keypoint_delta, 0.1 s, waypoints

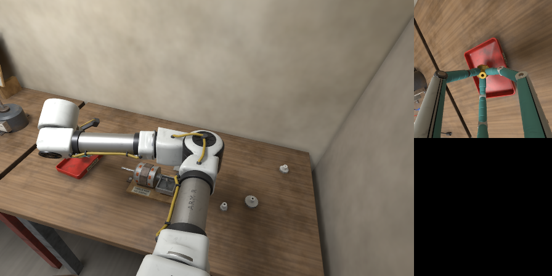R -405 647 564, -25 89 38, 21 44 -87, 10, tips 0 -12 199, 10 6 199, -9 5 199. Base. Camera 703, 6 68 73, 100 -9 0

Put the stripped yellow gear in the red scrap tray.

R500521500502504491497495509t500512497i487492494m512489494 B500500500
